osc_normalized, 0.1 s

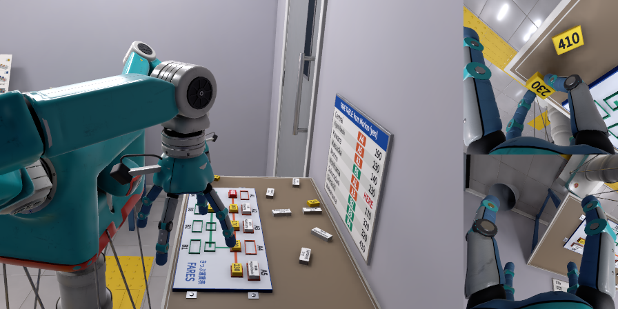R 367 -330 1118, 0 0 -100, 22 98 0, 126, tips 0 -73 123, 72 0 123, 0 72 123, -72 0 123. L 233 498 863, 1 1 -100, 99 11 1, 20, tips 0 15 124, 91 0 113, 0 -18 124, -93 0 112. Base. Camera 480 -838 1435, -8 93 -35, 99 10 3

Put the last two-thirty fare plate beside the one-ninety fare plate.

[0.000, 0.000, 0.000, 0.000, 0.000, 0.000, -1.00, 0.000, 0.000, 0.000, 0.000, 0.000, 0.000, 0.000, 0.000, 0.000, 0.000, 0.000, 0.000, 0.075, -0.079, 0.018, 0.001, -0.001, -0.183, 0.91, 0.000, 0.000, 0.000, 0.009, 0.000, -0.011, 0.000, 0.000, 0.000, 0.000, 0.000, 0.000, 0.000, 0.000, 0.000]
